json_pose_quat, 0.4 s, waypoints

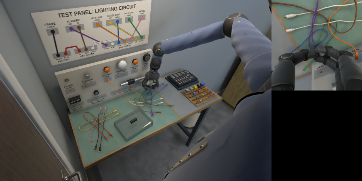R 770 -438 73, 9 6 -99, 56 82 10, 0, tips 0 -9 157, 15 5 159, -15 3 159. Base. Camera 110 247 912, 57 -47 -68, -62 -79 3
{"arm": {"position": [0.770, -0.438, 0.073], "rotation": [0.036, 0.295, 0.954, 0.041], "gripper": 0.000, "thumb": [0.000, -0.009, 0.157], "index": [0.015, 0.005, 0.159], "middle": [-0.015, 0.003, 0.159]}, "base": [0.000, 0.000, 0.000]}

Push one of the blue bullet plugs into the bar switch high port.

{"arm": {"position": [0.735, -0.449, 0.224], "rotation": [0.009, 0.218, 0.976, 0.007], "thumb": [0.000, -0.006, 0.155], "index": [0.015, 0.003, 0.158], "middle": [-0.015, 0.002, 0.158]}}
